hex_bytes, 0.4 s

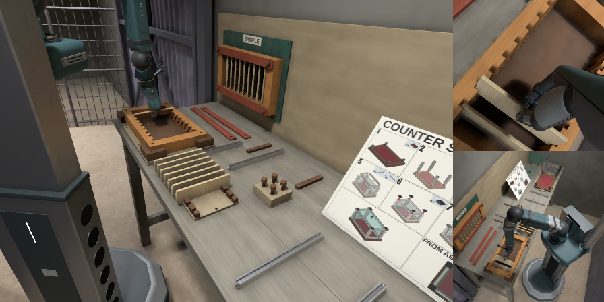R -304 423 1087, -24 76 60, 42 64 -64, 2, tips 15 38 124, 21 55 126, 4 55 125. Base. Camera 482, 2 49 87, 100 -3 0

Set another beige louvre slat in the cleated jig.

7D78059228097F9803FF6800800800800800800800800800800800800
